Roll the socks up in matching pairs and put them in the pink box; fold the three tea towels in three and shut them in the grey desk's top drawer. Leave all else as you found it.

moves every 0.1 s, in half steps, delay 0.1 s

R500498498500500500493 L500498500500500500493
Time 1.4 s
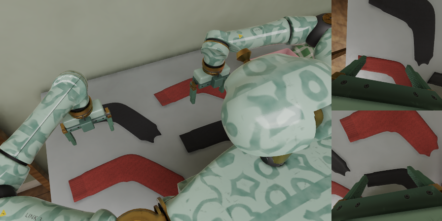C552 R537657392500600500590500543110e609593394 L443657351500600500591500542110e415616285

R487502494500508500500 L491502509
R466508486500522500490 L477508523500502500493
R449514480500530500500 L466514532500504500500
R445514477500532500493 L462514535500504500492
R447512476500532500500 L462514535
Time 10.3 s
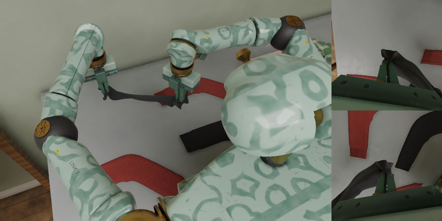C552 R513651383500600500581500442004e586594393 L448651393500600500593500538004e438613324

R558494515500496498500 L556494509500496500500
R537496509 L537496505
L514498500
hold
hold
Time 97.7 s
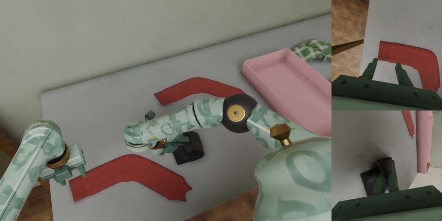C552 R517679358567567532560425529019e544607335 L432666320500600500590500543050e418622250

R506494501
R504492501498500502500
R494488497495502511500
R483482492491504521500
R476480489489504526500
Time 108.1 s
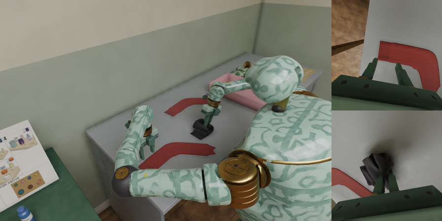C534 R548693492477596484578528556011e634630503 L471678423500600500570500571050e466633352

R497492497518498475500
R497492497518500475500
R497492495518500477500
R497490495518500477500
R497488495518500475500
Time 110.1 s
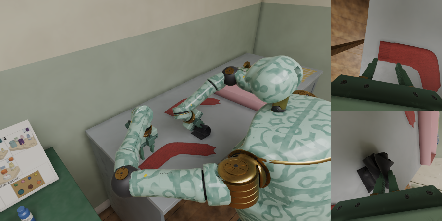C534 R540687484557569545554428543010e569612478 L471678423500600500570500571050e466633352

R481502477
R479506477
R481508477500498502500
R480510479498498502500
R482508479497498503500
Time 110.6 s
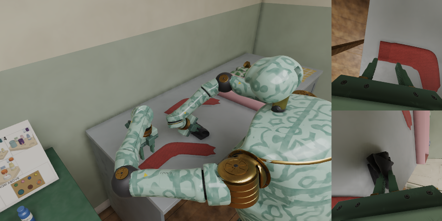C534 R535689479559565548550424541010e562615470 L471678424500600500570500571050e466633352

R485506484497498505500
R487504485496500507500
R489504487495500505500
hold
R498500498
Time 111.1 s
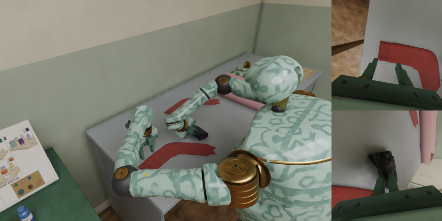C534 R532690475556569546553428544010e561616469 L471678423500600500570500571050e466633352

hold
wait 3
R502498500500500500510
R504496501500500500514
R505494503
R504492501500500502500
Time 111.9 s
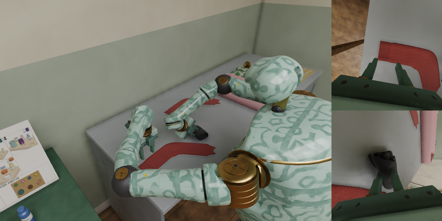C534 R532690475556569546553428544024e562616469 L471678423500600500570500571050e466633352

R495488495494500509500
R487484487488500516500e517494524
R481482483485502519500
R483482484485502519515
R492484492482502523500
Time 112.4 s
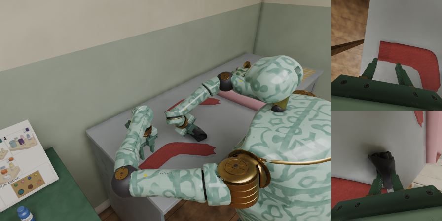C534 R529686473548578540561438549024e566613475 L471678423500600500570500571050e466633352

R502484500480502526519
R507484506477502528500
R507482504477504528516
R508482502479504528500
R509484506479504528520
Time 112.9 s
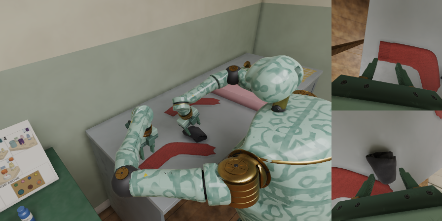C534 R529682473528593523574464557070e581612489 L471678424500600500570500571050e466633352

R513492513479504528500
R520502521477504528520
R523508526478504526500
R523508526480504524500e582540535
R515504516488504516500
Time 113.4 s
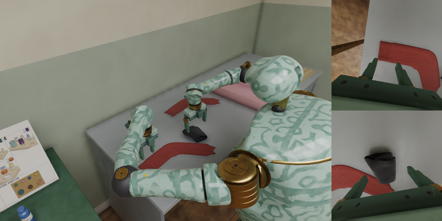C534 R533681478504600504581494559110e602620500 L471678424500600500570500571050e466633352

hold
hold
hold
R495514495500498500495
R490530491500496500490
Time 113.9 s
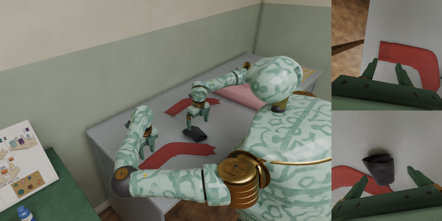C534 R534682479500600500582500558110e604621501 L471678423500600500570500571050e466633352

R488538489498494498500
R490534490500494498500
R494530492500496500500
R499528496
R500526500
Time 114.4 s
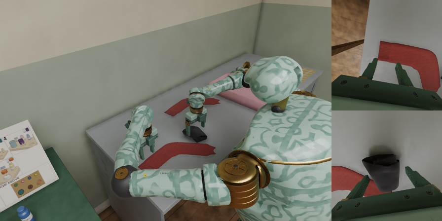C534 R532690477501600500579499561100e600625500 L471678423500600500570500571050e466633352

R500526500
R500526500
R502524498
R502516498
hold
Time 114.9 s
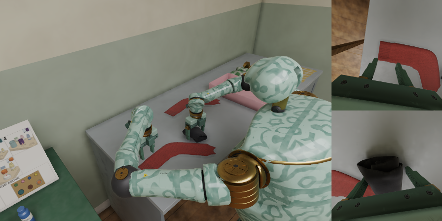C534 R532698477500600500579500561100e600630499 L471678424500600500570500571050e466633352

hold
hold
R500498500500500500497
R500498500500500500496
hold
R502500498500500500497
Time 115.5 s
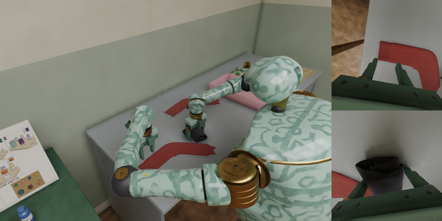C534 R532698477500600500579500561096e600630499 L471678423500600500570500571050e466633352

hold
R502500498500500500497
R500498500
R500498500500500500497
hold
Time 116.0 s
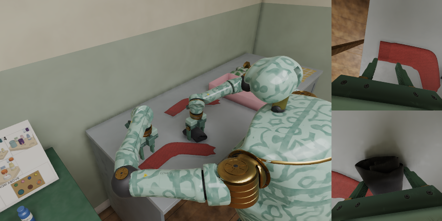C534 R532698477500600500579500561087e600630499 L471678423500600500570500571050e466633352

hold
R500498498500500500497
hold
R500498500500500500497
hold
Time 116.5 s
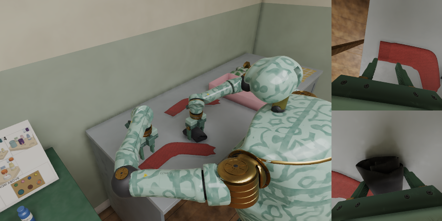C534 R532698477500600500579500561084e600630499 L471678423500600500570500571050e466633352

R502500500500500500497
hold
hold
R500498498
R500498498500500500497
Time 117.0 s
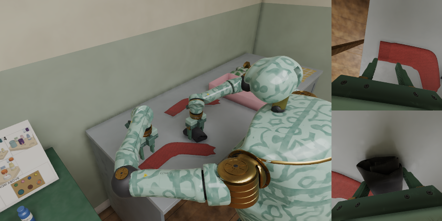C534 R532698477501600500579500561078e600630499 L471678423500600500570500571050e466633352

R500498498500500500496
hold
R500500500500500500497
hold
hold
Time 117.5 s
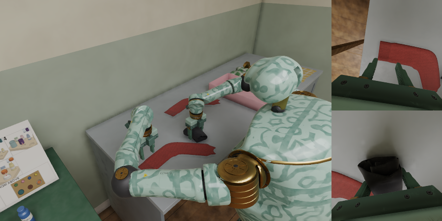C534 R532698477501600499579500561071e600630499 L471678423500600500570500571050e466633352

R502498498502500500497
hold
R500498500500500500497
hold
R500500500500500500497
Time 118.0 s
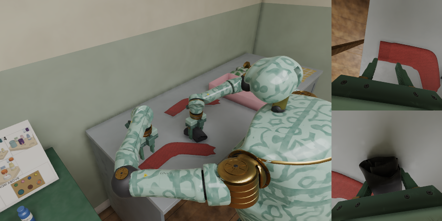C534 R532698477501600500579500561065e600630499 L471678423500600500570500571050e466633352

hold
hold
R500498498500500500497
hold
R500498498500500500497
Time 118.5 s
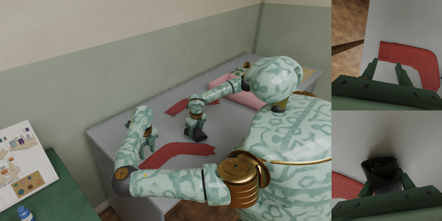C534 R532698477501600500579499561059e600630499 L471678424500600500570500571050e466633352

hold
R502500500500500500497
hold
R502500500500500502497
hold
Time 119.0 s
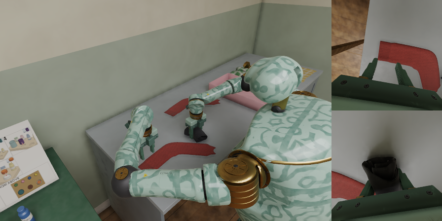C534 R532698477501600500579499561051e600630499 L471678423500600500570500571050e466633352

R500498498500500500497
hold
hold
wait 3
R500500500500500500497
R500500500500500500496
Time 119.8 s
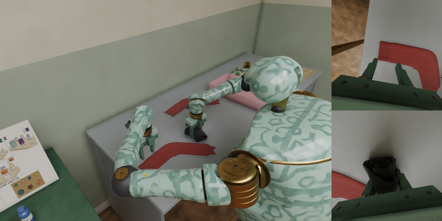C534 R532698477500600500579500561048e600630499 L471678423500600500570500571050e466633352

hold
hold
R502500498500500500497
hold
R500496500
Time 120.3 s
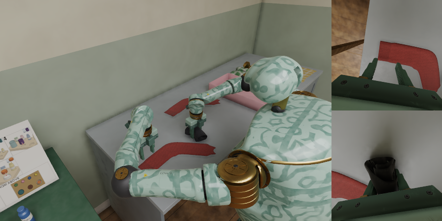C534 R532698477501600500579500561041e600630499 L471678423500600500570500571050e466633352

R500490500
R502482500
R504478501
R504478501
R502480502
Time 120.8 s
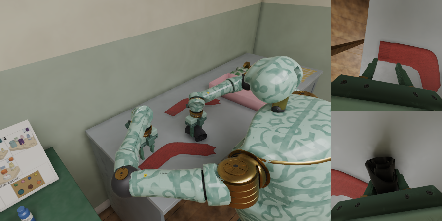C534 R532695478500600500579500561041e601627500 L471678423500600500570500571050e466633352

R503476505
R510462510
R517450514
R519444517
R517452516
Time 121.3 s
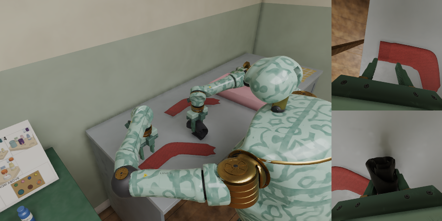C534 R534687480500600500579500561041e603623501 L471678424500600500570500571050e466633352

R510470509
hold
hold
hold
hold
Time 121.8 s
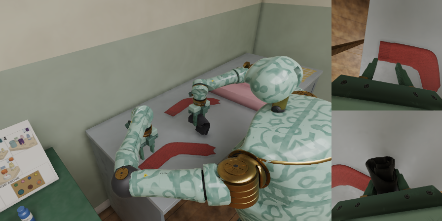C534 R536681482501600500579500561041e606619501 L471678423500600500570500571050e466633352

hold
hold
hold
hold
hold
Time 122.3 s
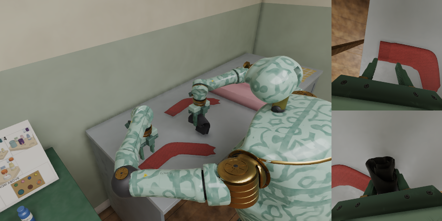C534 R536681482501600500579500561041e606619501 L471678424500600500570500571050e466633352

hold
hold
hold
hold
hold
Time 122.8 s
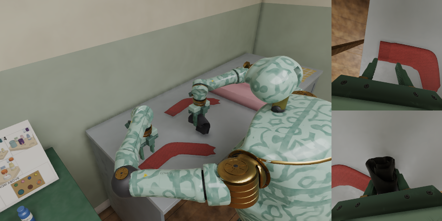C534 R536681482501600500579500561041e606619501 L471678423500600500570500571050e466633352

hold
hold
hold
hold
R503496503500502500500
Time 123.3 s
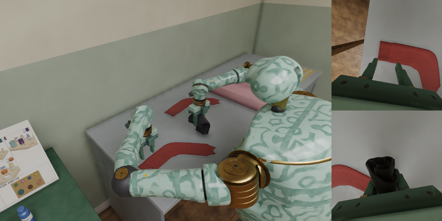C534 R536681482501600500579500561041e606619501 L471678423500600500570500571050e466633352

R521480517500512500500
R539462534500522500500
R552452543500526502500
R554452541500526500500
R552452543500528500500
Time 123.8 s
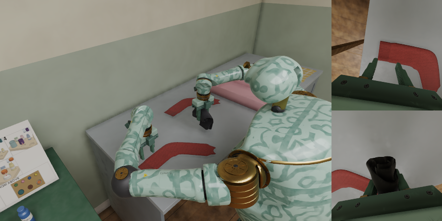C534 R544673489500600500587501549041e617615504 L471678424500600500570500571050e466633352

R550456542500528498500
R555468546500526498500
R561482549500524500500
R564490552500524500500
R564490552500524498500
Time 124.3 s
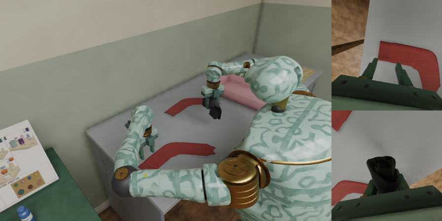C534 R558665501499600500596501527041e633612504 L471678423500600500570500571050e466633352

R563490549500524498500
R563488549500524500500
R562490551502524500500
R562490551502524498500
R563490549500524498500
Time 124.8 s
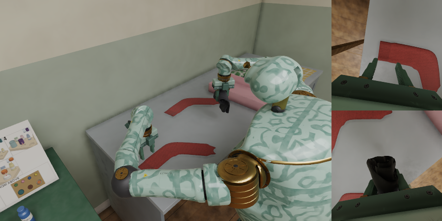C534 R575663514499600500600501505041e648613501 L471678424500600500570500571050e466633352

R563490549500524500500
R563490549500524500500
R562488551500524498500
R562488551500524498500
R562490551500524498500
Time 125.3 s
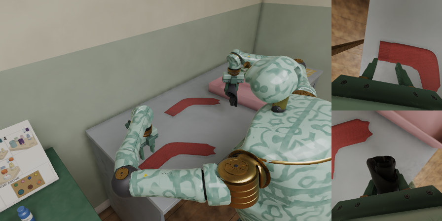C534 R589660526500600500599500486041e656613498 L471678424500600500570500571050e466633352

R563490549500524500500
R563490549502524500500
R563490549502524498500
R562492551500524498500
R556502552
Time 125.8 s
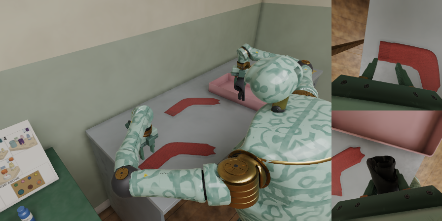C534 R605658540500600500594500465041e662614496 L471678423500600500570500571050e466633352

R553516553
R551522555
R551524555
R551522555
R551522555502500498500
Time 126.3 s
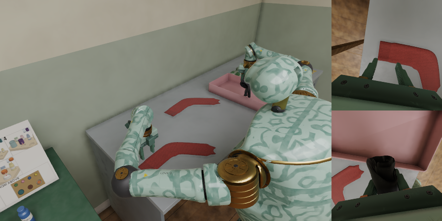C534 R621662555500600499591500459041e661615496 L471678424500600500570500571050e466633352

R551524555
R548522552
R531514534
R511504513
hold
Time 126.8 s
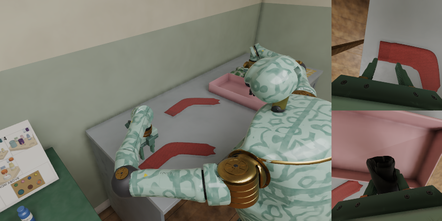C534 R631667567500600499591500459041e656616499 L471678424500600500570500571050e466633352

hold
hold
hold
R498498500
hold
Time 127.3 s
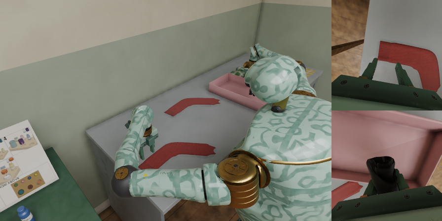C534 R631667567500600500591500459041e656616499 L471678424500600500570500571050e466633352

hold
hold
hold
R507514495
R512532492
